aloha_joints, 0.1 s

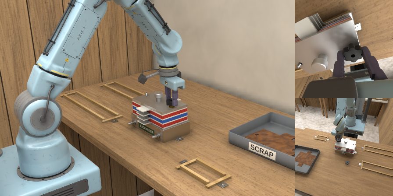R joints 8 29 11 112 -20 46 4, 523 2 135, 0 0 -100, -14 -99 0, 35. Torso joints 522. Base. Camera -273 -1059 634, 52 78 -35, 82 -57 -5
[0.136, 0.501, 0.187, 1.956, -0.358, 0.809, 0.075, 0.49, 0.522, 0.000, 0.000, 0.000]

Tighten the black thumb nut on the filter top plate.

[0.047, 0.503, 0.057, 1.936, -0.252, 0.812, 0.456, 0.00, 0.523, 0.000, 0.000, 0.000]
